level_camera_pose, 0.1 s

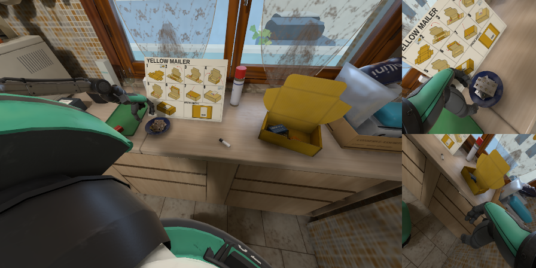R 452 351 -5, 0 100 0, -10 0 100, 34, tips 15 22 125, 24 71 126, 6 71 126, -10 40 67, -22 39 60. L -270 407 488, 1 100 0, -56 1 -83, 51, tips 15 -14 124, 23 -80 125, 6 -80 125, -10 -41 65, -21 -39 60. Base. Head 34 46. Camera 501, -2 74 67, 100 2 0
R613588249500600500490500600034t500500500i500500500m500500500r500500500l500500500 L433602372501600500444501417051t500500500i500500500m500500500r500500500l500500500 B500500500 E500500

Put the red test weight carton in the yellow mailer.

R613588249501600500490500600034r500499500l500501500 L418603372501600500448501414051r500500499
